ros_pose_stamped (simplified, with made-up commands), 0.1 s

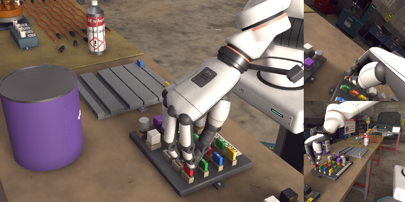R 639 281 57, 6 -1 -100, 100 0 6, 0, tips 21 58 176, 34 74 178, 9 74 178, -14 57 94, -30 56 85. Base. Camera 1001 734 532, -43 -74 -52, -87 50 2
pose: {position: {x: 0.6389, y: 0.2815, z: 0.0572}, orientation: {x: 0.708, y: 0.706, z: 0.016, w: 0.023}}
gripper: {position: 0.0000}
thumb: {thumb_x: 0.0215, thumb_y: 0.0583, thumb_z: 0.1764}
index: {index_x: 0.0338, index_y: 0.0736, index_z: 0.1784}
middle: {middle_x: 0.0089, middle_y: 0.0743, middle_z: 0.1776}
ring: {ring_x: -0.0143, ring_y: 0.0572, ring_z: 0.0936}
little: {little_x: -0.0304, little_y: 0.0556, little_z: 0.0849}
base: {forward: 0.0000, left: 0.0000, turn_left: 0.000}

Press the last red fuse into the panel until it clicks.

pose: {position: {x: 0.6393, y: 0.2803, z: 0.0414}, orientation: {x: 0.708, y: 0.706, z: 0.016, w: 0.024}}
thumb: {thumb_x: 0.0235, thumb_y: 0.0793, thumb_z: 0.1684}
index: {index_x: 0.0308, index_y: 0.0626, index_z: 0.1734}
middle: {middle_x: 0.0079, middle_y: 0.0654, middle_z: 0.1725}
ring: {ring_x: -0.0143, ring_y: 0.0572, ring_z: 0.0896}
little: {little_x: -0.0294, little_y: 0.0556, little_z: 0.0809}
